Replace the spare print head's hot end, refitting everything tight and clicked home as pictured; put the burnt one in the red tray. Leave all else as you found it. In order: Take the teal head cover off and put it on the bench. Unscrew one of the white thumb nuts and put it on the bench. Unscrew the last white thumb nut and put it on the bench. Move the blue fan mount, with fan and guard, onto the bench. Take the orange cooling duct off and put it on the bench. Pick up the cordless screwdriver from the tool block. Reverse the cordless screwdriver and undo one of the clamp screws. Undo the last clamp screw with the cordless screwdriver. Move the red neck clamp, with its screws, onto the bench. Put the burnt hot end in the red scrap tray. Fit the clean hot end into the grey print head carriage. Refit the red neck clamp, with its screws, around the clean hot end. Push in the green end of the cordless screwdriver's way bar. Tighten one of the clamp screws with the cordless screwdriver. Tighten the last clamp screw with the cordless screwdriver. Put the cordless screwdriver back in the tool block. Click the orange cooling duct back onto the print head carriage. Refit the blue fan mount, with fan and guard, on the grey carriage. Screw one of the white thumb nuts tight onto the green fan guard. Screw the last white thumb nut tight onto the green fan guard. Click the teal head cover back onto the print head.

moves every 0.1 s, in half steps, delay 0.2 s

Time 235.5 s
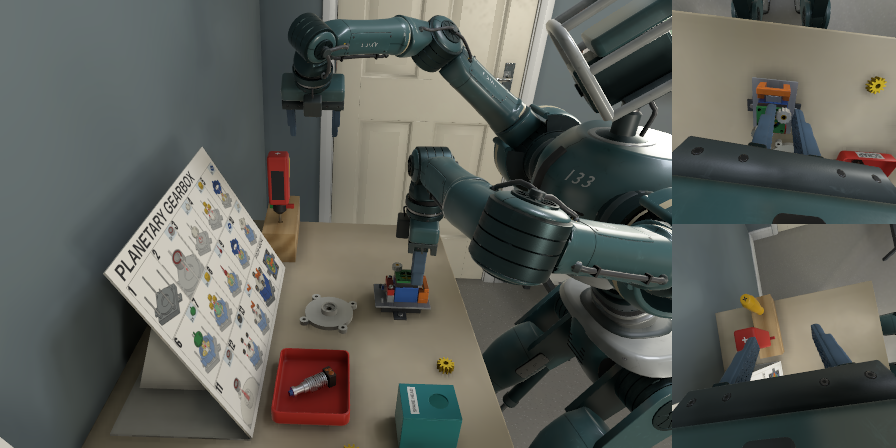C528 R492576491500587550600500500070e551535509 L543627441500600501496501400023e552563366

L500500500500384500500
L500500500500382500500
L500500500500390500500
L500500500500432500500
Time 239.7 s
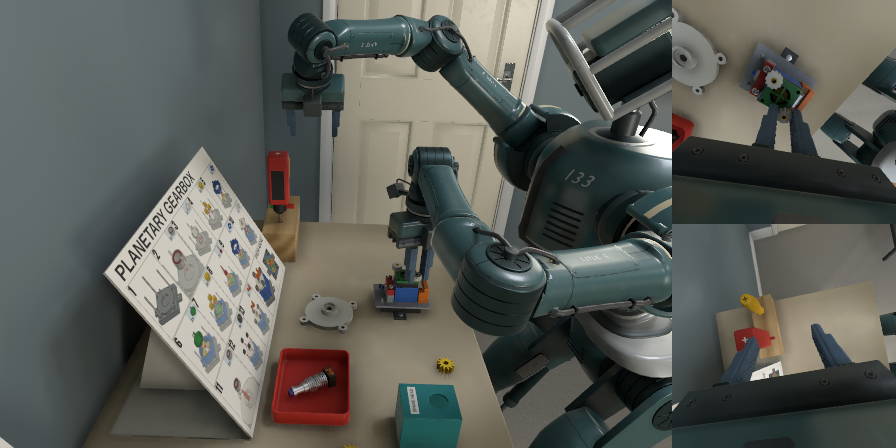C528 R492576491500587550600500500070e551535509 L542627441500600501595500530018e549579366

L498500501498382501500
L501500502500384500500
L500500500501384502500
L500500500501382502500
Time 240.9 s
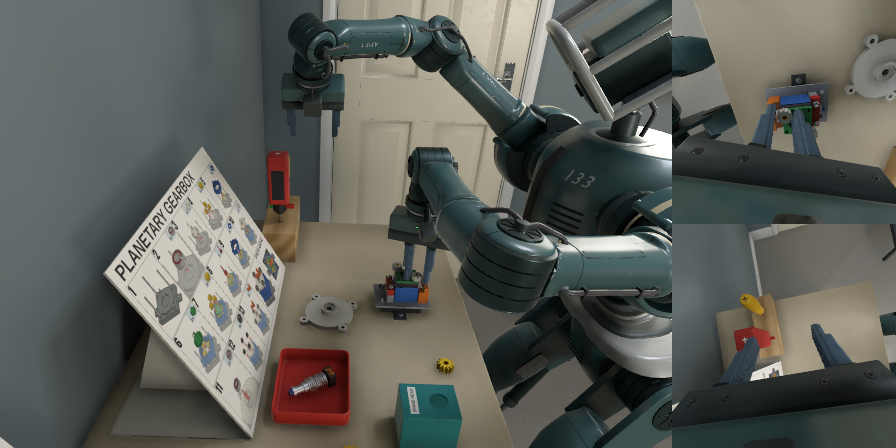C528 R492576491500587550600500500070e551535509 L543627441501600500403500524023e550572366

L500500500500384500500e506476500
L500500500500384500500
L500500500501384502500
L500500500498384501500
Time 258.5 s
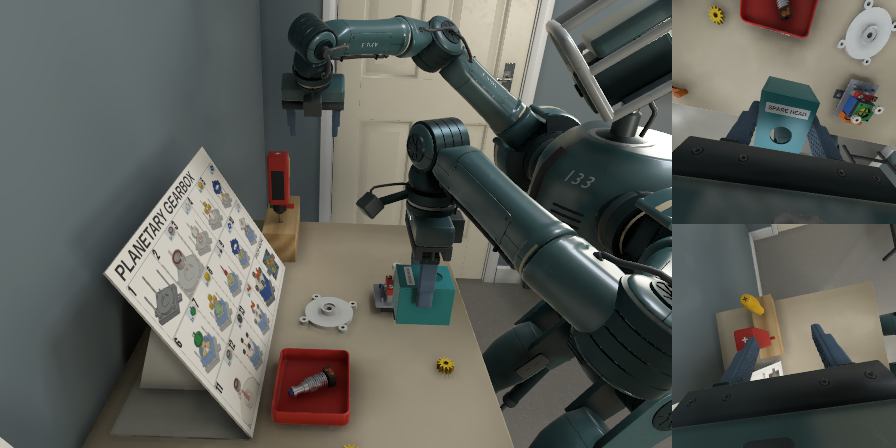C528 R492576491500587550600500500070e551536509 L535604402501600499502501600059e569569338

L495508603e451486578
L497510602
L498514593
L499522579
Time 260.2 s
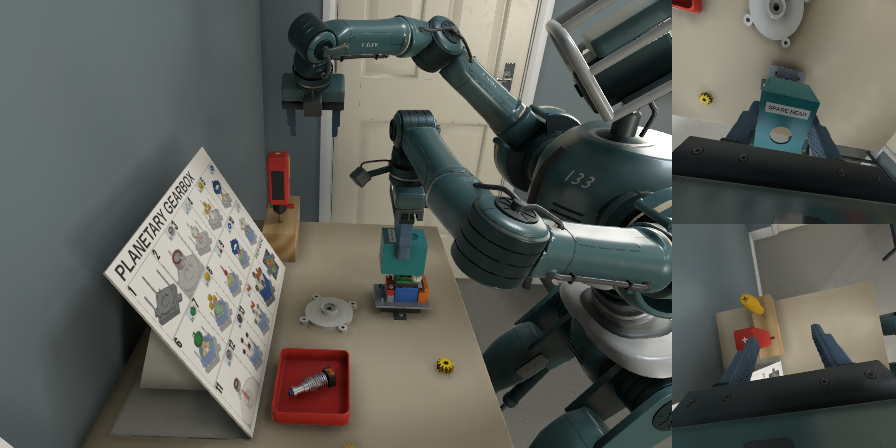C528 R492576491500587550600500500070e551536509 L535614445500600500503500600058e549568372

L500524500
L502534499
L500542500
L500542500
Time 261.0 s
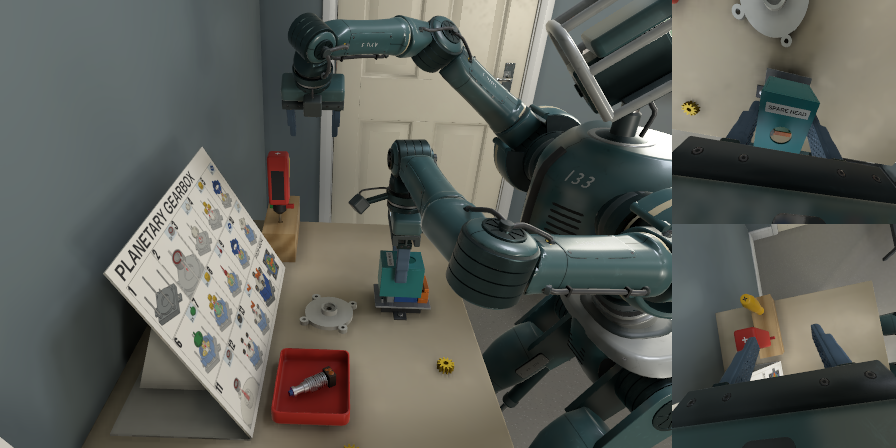C528 R492576491500587550600500500070e551536509 L535627445500600500503500600058e548575371

L500518500e500502497
L500520500
L500524500
L502524499
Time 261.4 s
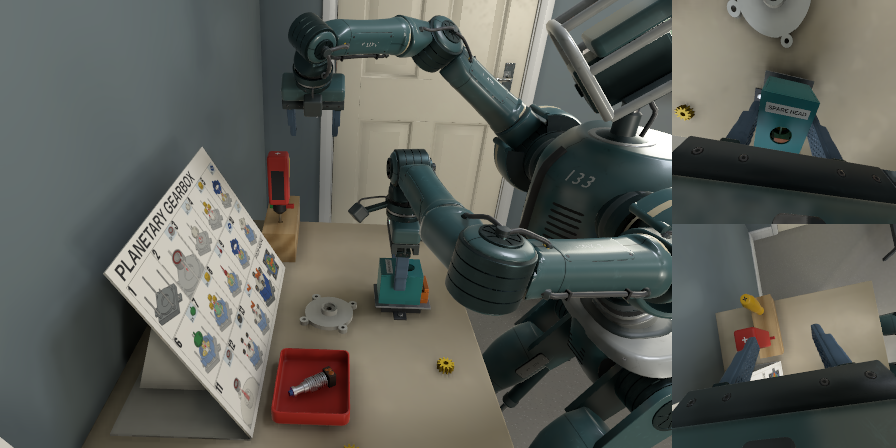C528 R492576491500587550600500500070e551535509 L535630445500600500503500600058e548576371

L502524499
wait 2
L502510499
L502498499
L502496499
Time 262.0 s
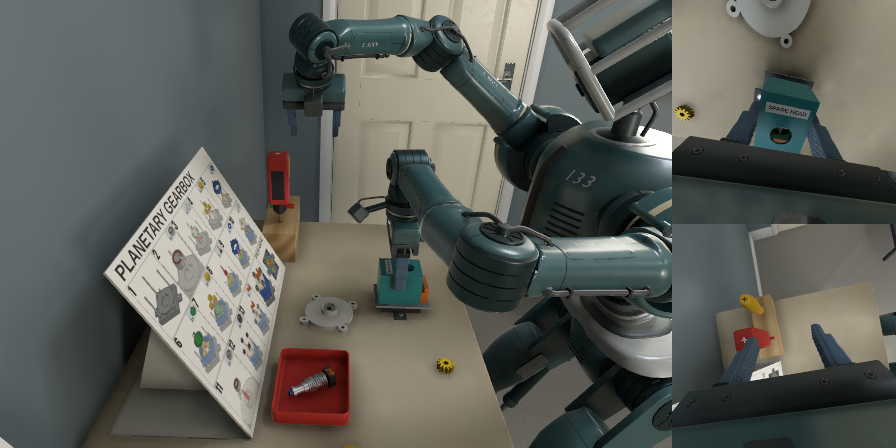C528 R492576491500587550600500500070e551535509 L535630445500600500503500600058e548576371

hold
hold
hold
L502496499500500500522
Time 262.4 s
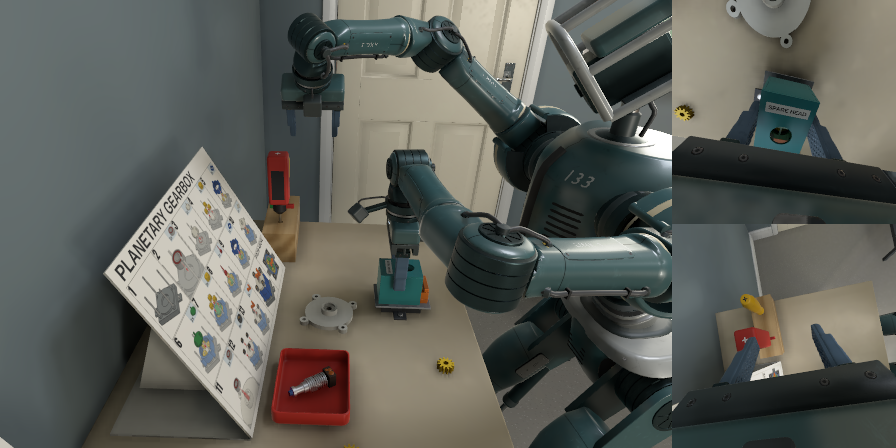C528 R492576491500587550600500500070e551536509 L535630445500600500503500600058e548576371

hold
hold
hold
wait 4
L500498500
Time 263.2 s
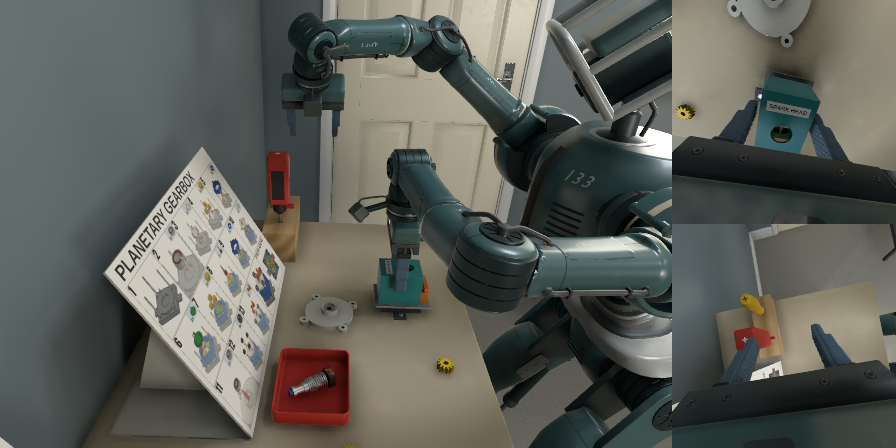C528 R492576491500587550600500500070e551535509 L535630445500600500503500600072e548575371

L500486500
L500472500
L498456501
L498440501
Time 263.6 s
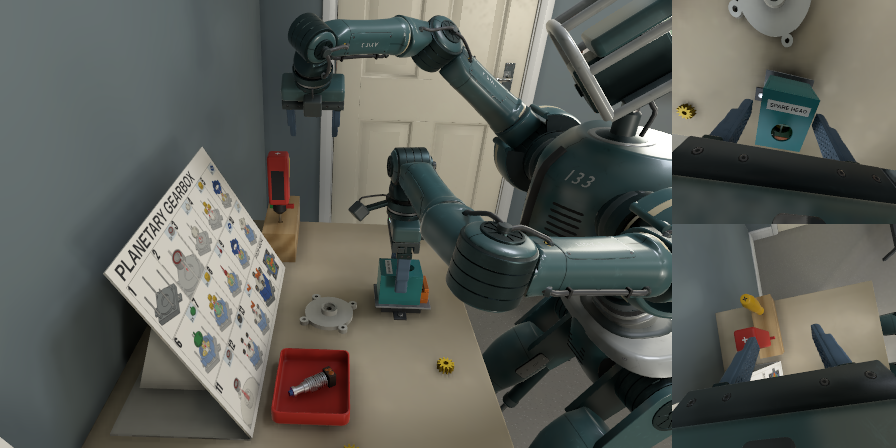C528 R492576491500587550600500500070e551535509 L535628445500600500503500600080e548575371

L500428500
L500422500
L500430500
L501446502
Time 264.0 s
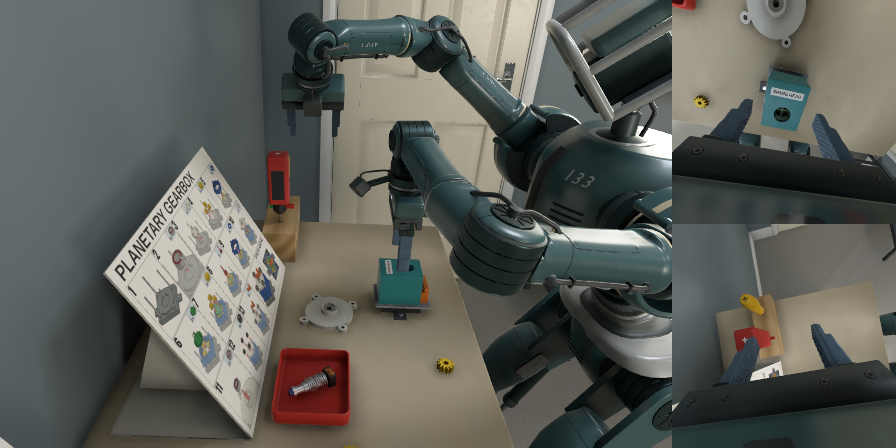C528 R492576491500587550600500500070e551535509 L535616445500600500503500600080e549569371

L501464502
L500476500
hold
hold
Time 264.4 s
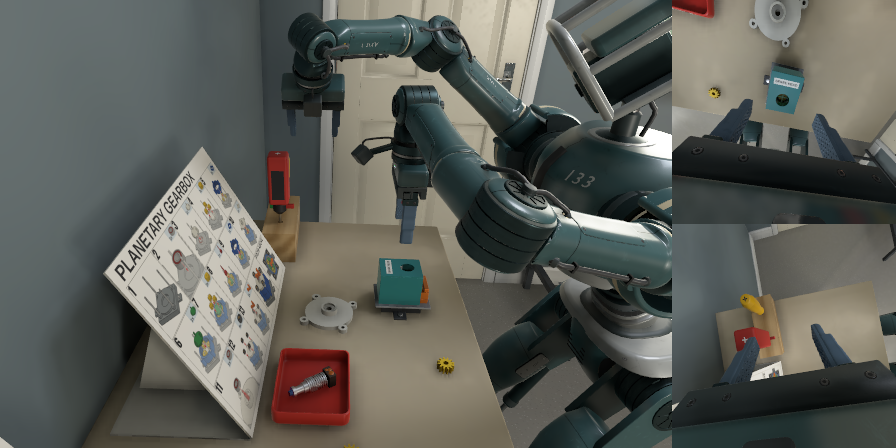C528 R492576491500587550600500500070e551535509 L535603445500600500503500600080e550563373

hold
hold
hold
hold
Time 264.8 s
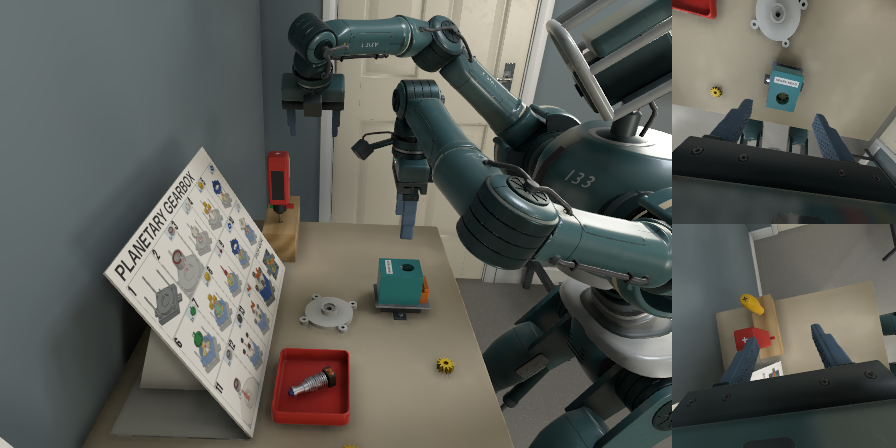C528 R492576491500587550600500500070e551535509 L535602445500600500503500600080e550562373

hold
hold
hold
hold
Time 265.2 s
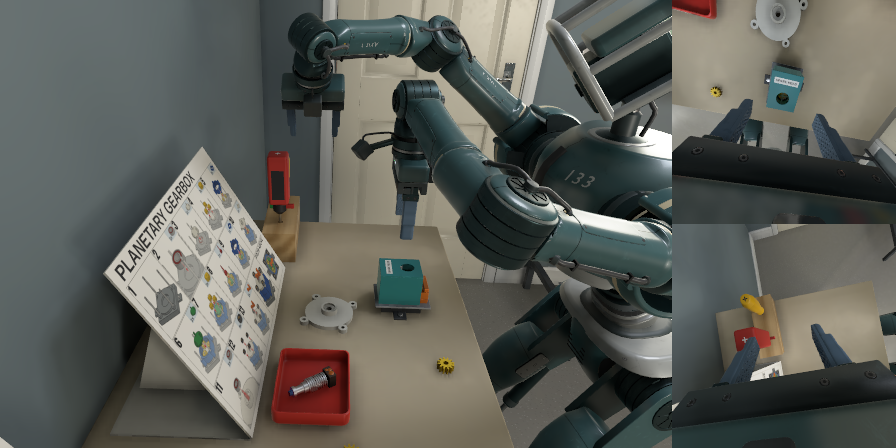C528 R492576491500587550600500500070e551535509 L535602445500600500503500600080e550562373

hold
hold
hold
hold
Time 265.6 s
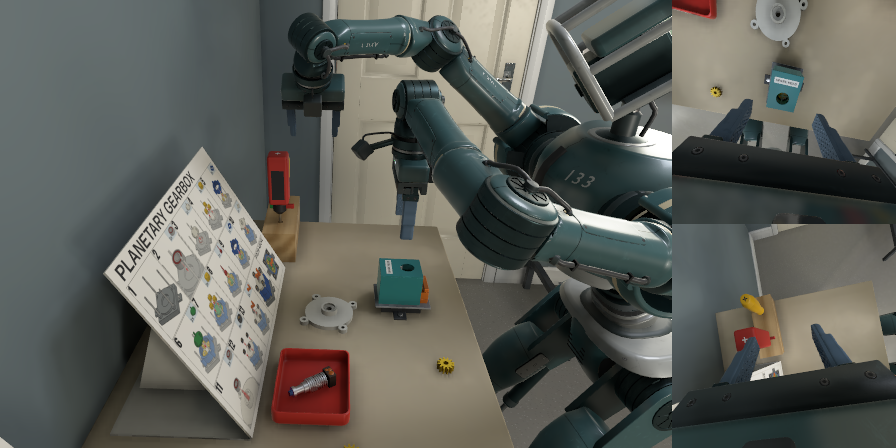C528 R492576491500587550600500500070e551535509 L535602445500600500503500600080e550562373

done
